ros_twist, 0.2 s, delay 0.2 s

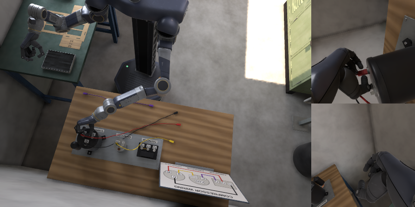R 500 -362 346, 51 57 -64, 74 -67 0, 13, tips 17 27 107, 18 67 108, 6 44 74, -10 40 66, -21 39 59. L 756 -20 155, 87 10 -48, -14 99 -5, 9, tips 17 -30 106, 17 -64 108, 7 -43 72, -10 -41 61, -22 -40 56. Base. Camera 823 381 1360, -31 -8 -95, -37 93 5

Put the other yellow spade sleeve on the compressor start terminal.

right_twist: {linear: {x: 0.000, y: 0.000, z: 0.000}, angular: {x: 0.00, y: 0.00, z: 0.00}}
right_gripper: {position: 0.013}
right_thumb: {thumb_x: 0.000, thumb_y: 0.000, thumb_z: 0.000}
right_index: {index_x: 0.000, index_y: 0.000, index_z: 0.000}
right_middle: {middle_x: 0.000, middle_y: 0.000, middle_z: 0.000}
right_ring: {ring_x: 0.000, ring_y: 0.000, ring_z: 0.000}
right_little: {little_x: 0.000, little_y: 0.000, little_z: 0.000}
left_twist: {linear: {x: -0.102, y: -0.009, z: 0.113}, angular: {x: 0.00, y: 0.00, z: 0.00}}
left_gripper: {position: 0.009}
left_thumb: {thumb_x: 0.000, thumb_y: 0.000, thumb_z: 0.000}
left_index: {index_x: 0.000, index_y: 0.000, index_z: 0.000}
left_middle: {middle_x: 0.000, middle_y: 0.000, middle_z: 0.000}
left_ring: {ring_x: 0.000, ring_y: 0.002, ring_z: 0.006}
left_little: {little_x: 0.000, little_y: 0.000, little_z: 0.000}
cmd_vel: {linear: {x: 0.000, y: 0.000}, angular: {z: 0.00}}
